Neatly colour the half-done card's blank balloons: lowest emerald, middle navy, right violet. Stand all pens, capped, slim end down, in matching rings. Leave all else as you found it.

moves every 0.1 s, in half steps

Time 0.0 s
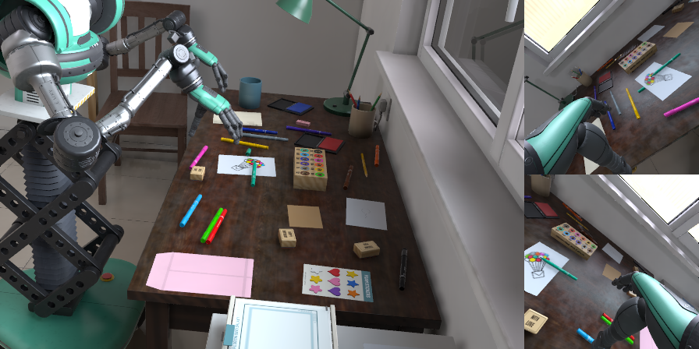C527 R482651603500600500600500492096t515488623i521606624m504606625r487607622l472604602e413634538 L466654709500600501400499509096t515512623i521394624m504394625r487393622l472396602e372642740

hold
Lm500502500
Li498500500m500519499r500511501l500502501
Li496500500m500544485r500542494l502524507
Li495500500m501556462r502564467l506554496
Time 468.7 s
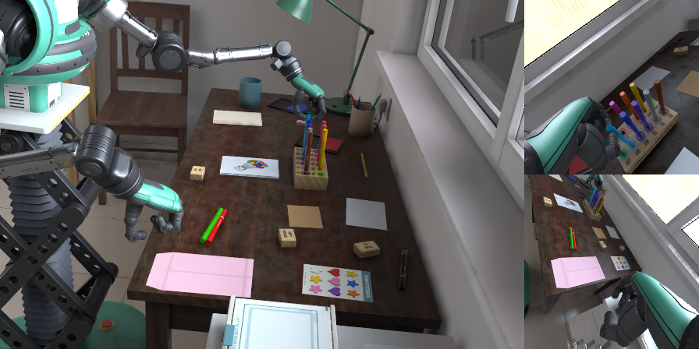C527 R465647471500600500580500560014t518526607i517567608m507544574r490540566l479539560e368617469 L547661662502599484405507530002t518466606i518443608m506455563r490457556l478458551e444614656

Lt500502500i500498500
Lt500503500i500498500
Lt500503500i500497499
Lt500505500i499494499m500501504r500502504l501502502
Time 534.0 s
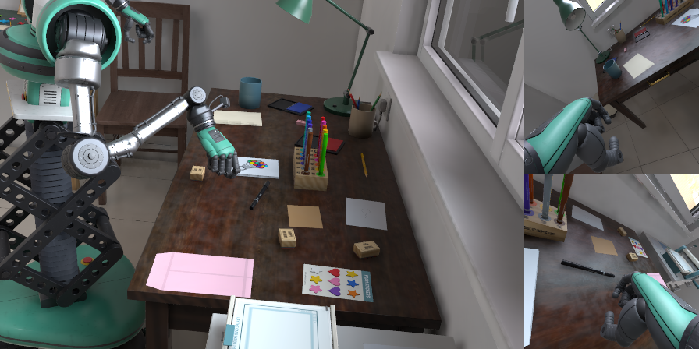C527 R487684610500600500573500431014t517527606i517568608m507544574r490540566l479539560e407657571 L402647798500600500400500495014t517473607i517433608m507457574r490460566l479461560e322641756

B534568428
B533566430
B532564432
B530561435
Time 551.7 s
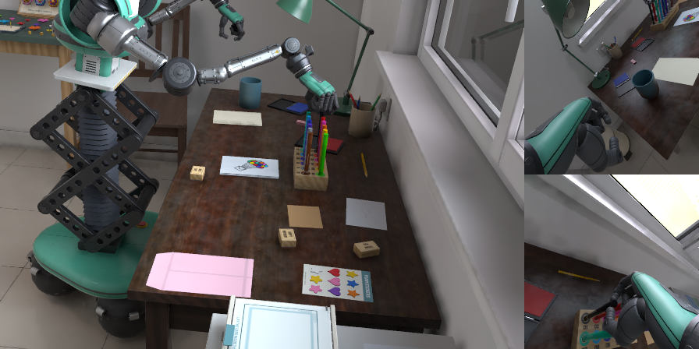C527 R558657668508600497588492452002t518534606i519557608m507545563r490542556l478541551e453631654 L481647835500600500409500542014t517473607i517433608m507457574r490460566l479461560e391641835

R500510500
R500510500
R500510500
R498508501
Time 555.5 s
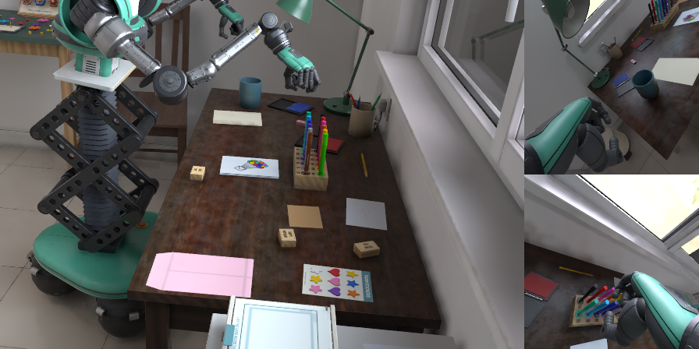C527 R541641669509600497587491452014t517527606i517567608m506543574r490540566l478539560e448635647 L481647835500600500409500542014t517473607i517433608m507457574r490460566l479461560e391641835

R414494507
R431494507
R449494504
R474496501
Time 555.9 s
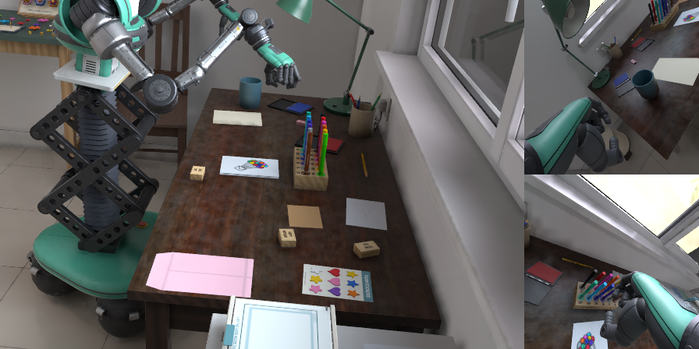C527 R526639670508600497588491452014t517527606i517567608m506543574r490540566l478539560e442640642 L481647835500600500409500542014t517473607i517433608m507457574r490460566l479461560e391641835

R490498500
hold
R500500500
hold
hold
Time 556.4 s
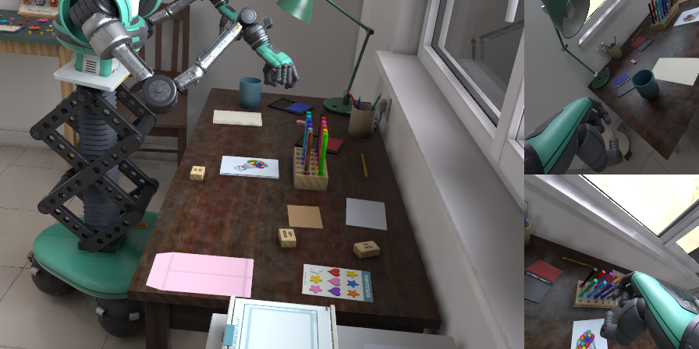C527 R525639670508600497588492452014t517527606i517567608m506543574r490540566l478539560e441640642 L481647835500600500409500542014t517473607i517433608m507457574r490460566l479461560e391641835

hold
hold
hold
hold
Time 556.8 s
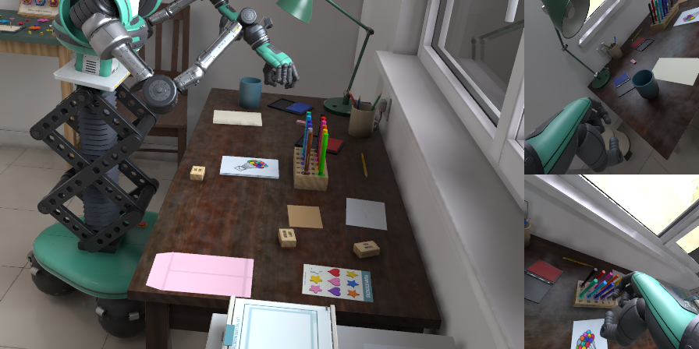C527 R525639670508600497588492452014t517527606i517567608m506543574r490540566l478539560e441640642 L481647835500600500409500542014t517473607i517433608m507457574r490460566l479461560e391641835

hold
hold
hold
hold
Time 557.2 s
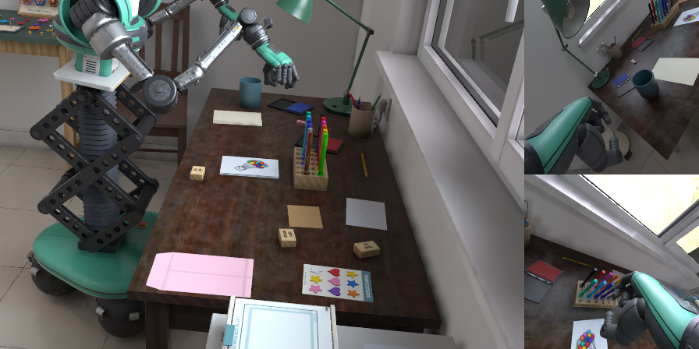C527 R525639670508600497588492452014t517527606i517567608m506543574r490540566l478539560e441640642 L481647835500600500409500542014t517473607i517433608m507457574r490460566l479461560e391641835

done
